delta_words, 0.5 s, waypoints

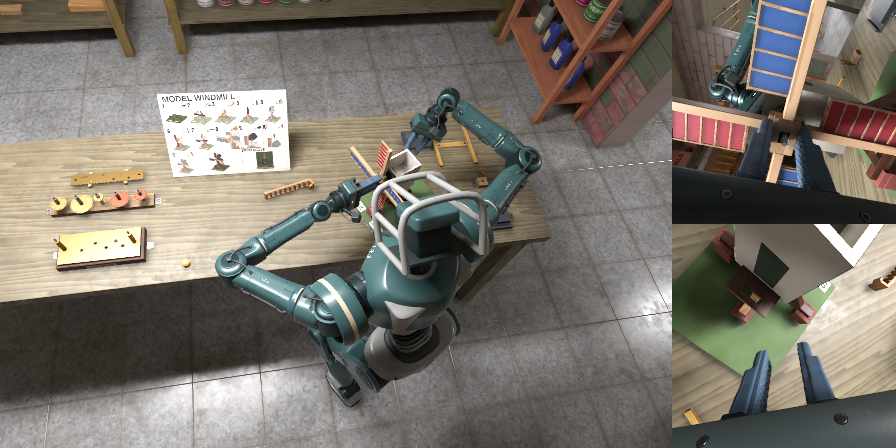R 350 1264 958, -36 90 -24, -93 -35 9, 28. L 215 1223 794, 84 0 55, 0 100 0, 23. Base. Camera 1472, 6 88 46, 100 -7 0

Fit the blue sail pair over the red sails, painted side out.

R right 0 L right 4 away 3 open 17
